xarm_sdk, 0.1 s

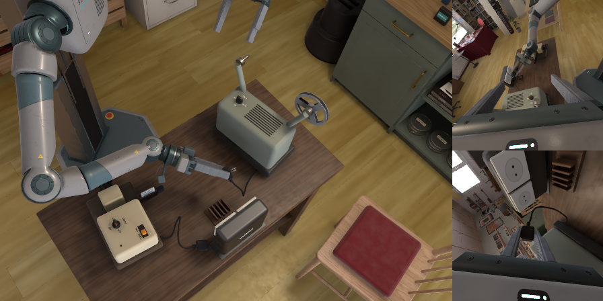R 694 -360 193, 96 8 -29, -26 67 -70, 35. L 615 -2 467, -15 -79 -60, -85 41 -33, 128. Camera 757 -965 1429, -6 49 -87, 97 24 7
right.set_servo_cartesian([693.8, -360.1, 193.1, -112.3, 41.1, -100.5])
right.set_gripper_position(233)
left.set_servo_cartesian([614.8, -1.7, 466.7, -151.1, -46.6, -137.9])
left.set_gripper_position(850)

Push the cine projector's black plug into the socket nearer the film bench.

right.set_servo_cartesian([699.7, -366.6, 171.0, -131.4, 53.6, -130.4])
right.set_gripper_position(0)
left.set_servo_cartesian([614.6, -1.8, 466.9, -151.0, -46.6, -138.0])
